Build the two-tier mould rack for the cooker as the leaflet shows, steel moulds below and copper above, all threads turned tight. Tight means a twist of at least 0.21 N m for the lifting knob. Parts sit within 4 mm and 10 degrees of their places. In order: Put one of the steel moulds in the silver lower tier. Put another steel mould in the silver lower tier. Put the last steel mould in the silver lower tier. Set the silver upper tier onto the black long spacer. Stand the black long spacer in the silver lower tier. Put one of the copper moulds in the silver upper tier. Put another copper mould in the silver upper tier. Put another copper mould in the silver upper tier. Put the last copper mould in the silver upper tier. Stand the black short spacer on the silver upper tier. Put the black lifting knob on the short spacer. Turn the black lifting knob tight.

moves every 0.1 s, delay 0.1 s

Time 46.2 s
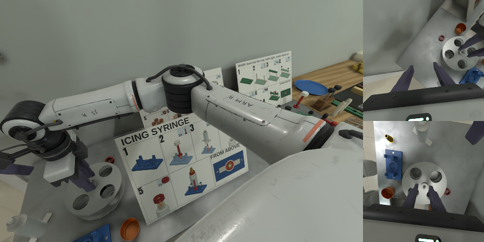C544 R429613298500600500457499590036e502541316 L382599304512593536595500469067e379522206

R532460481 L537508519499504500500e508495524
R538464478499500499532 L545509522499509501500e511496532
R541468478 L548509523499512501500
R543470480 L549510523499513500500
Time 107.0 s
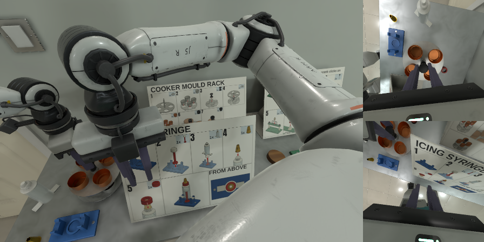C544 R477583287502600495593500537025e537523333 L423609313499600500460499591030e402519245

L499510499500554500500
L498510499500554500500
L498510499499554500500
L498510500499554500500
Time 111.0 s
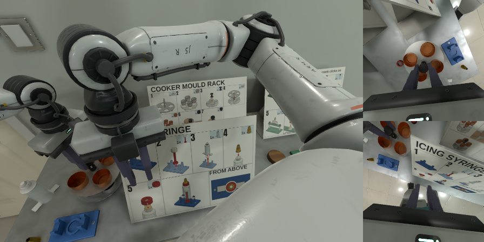C544 R477582287502600495593500537025e537523333 L423608312500600500489500401030e398528242

L500500500500445500500
L501500500501445500500
L500500500501444500500e501493500
L500500500500444500500
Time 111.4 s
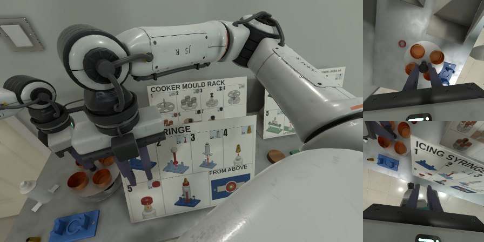C544 R477583287502600495593500537025e537523333 L423608312499600500566500425030e399527243

L500500500500445500500
L500501500500445500500
L500500500501445500500
L500499500501445500500e502492500
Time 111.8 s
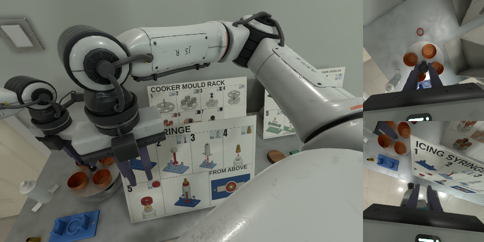C544 R477583287502600495593500537025e537523333 L423609312500600500600500498030e399525243

L500500500500444500500
L500500500500444500500
L500500500500445500500
L500500500500445500500
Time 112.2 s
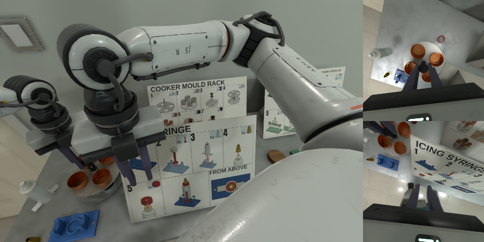C544 R477582287502600495593500537025e537523333 L423608312500600500568500573030e400522243

L500500500500445500500
L500500500500445500500e504491501
L500500500500445500500
L500500500500447500500
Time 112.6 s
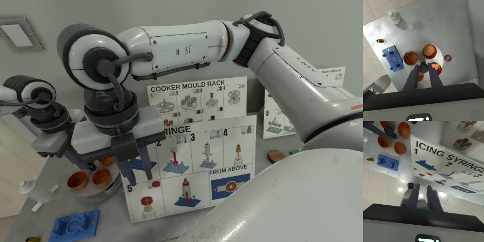C544 R477582287502600495593500537025e537523333 L423608312500600500492500600030e402519244

L500500500500458500500
L500500500500473500500
L500500500500486500500
hold
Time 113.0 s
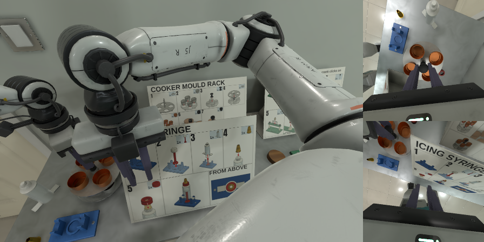C544 R477583287502600495593500537025e537523333 L423608312500600500435500576030e403517244

hold
L500500499
L501500499
L501501499
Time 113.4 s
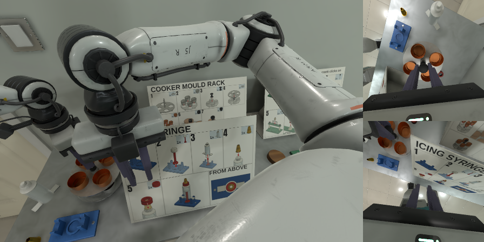C544 R477583287502600495593500537025e537523333 L423608312500600500432500573030e403516244

L501502500
L500503500
L500503500
L500503500
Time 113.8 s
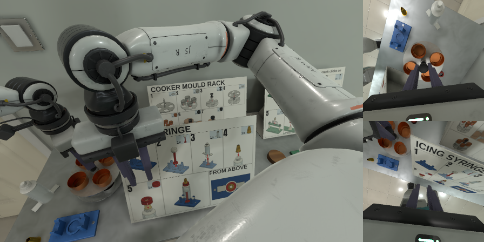C544 R477583287502600495593500537025e537523333 L424609312500600500432500573030e403517244

L500504500
hold
hold
hold
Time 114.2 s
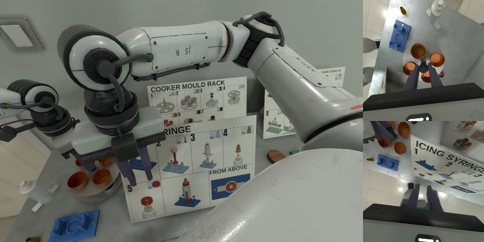C544 R477583287502600495593500537025e537523333 L423610312500600500432500573030e403517244

L500502500
L500504500500503500500
L500503500500522500500
L500503500500542500500
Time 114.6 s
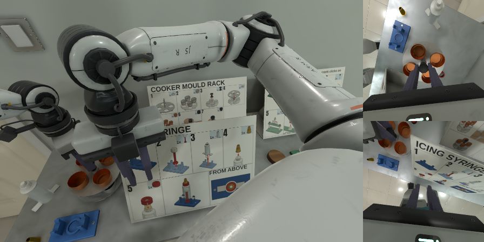C544 R477583287502600495593500537025e537523333 L423611312500600500437500577030e403518245

L500503500500551500500
L500502500500553500500
L500502500500554500500
L500503500500554500500
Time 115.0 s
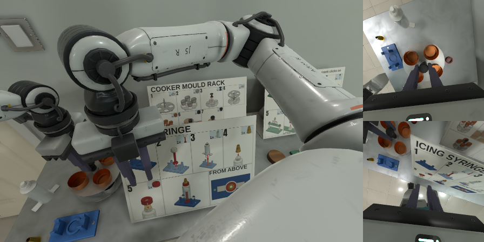C544 R477583287502600495593500537025e537523333 L423611312500600500506500600030e401521244

L500503500500553500500e498506500
L500503500500553500500
L500503500500554500500
L500502500500554500500
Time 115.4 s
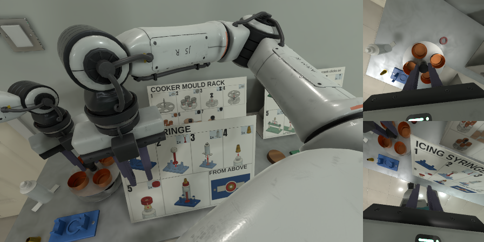C544 R477583287502600495593500537025e537523333 L423611312500600500576500565030e400523244

L500502500500554500500
L500503499500554500500
L500502499500553500500
L500502499499553500500e500504501
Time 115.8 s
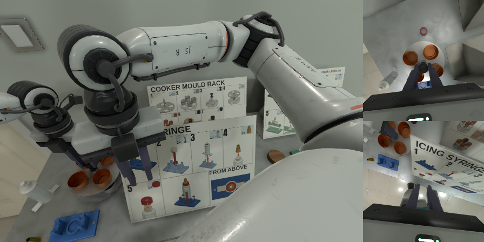C544 R477583287502600495593500537025e537523333 L423611312500600501600500491030e399526243

L500502500499554501500
L500502500500554501500
L500502500500553500500
L499503500500553500500
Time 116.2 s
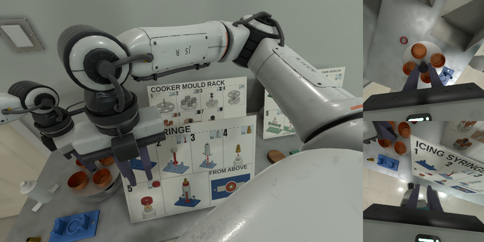C544 R477583287502600495593500537025e537523333 L424611312500600500563500423030e399528243

L499502500500554500500
L499502500500554501500e500503501
L499502500500553500500
L499502500500553500500
